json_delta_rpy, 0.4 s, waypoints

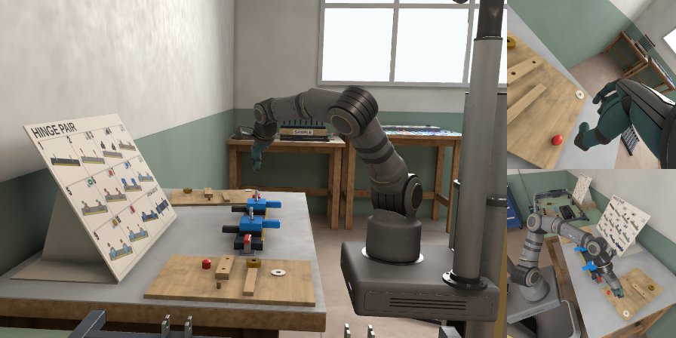R 425 -238 85, 7 1 -100, 13 -99 0, 24, tips 13 14 91, 14 65 92, 5 36 61. Base. Camera 336 1143 327, 7 -98 -17, -100 -7 2

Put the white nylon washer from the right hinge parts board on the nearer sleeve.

{"arm": {"position": {"x": 23.0, "y": -78.7, "z": -43.5}, "rotation": {"roll": 0.0, "pitch": -1.8, "yaw": 2.6}, "grip": 0.39, "thumb": {"thumb_x": 0.1, "thumb_y": -4.8, "thumb_z": 0.1}, "index": {"index_x": -0.5, "index_y": 4.8, "index_z": -0.9}, "middle": {"middle_x": 0.0, "middle_y": 0.5, "middle_z": 1.3}}}
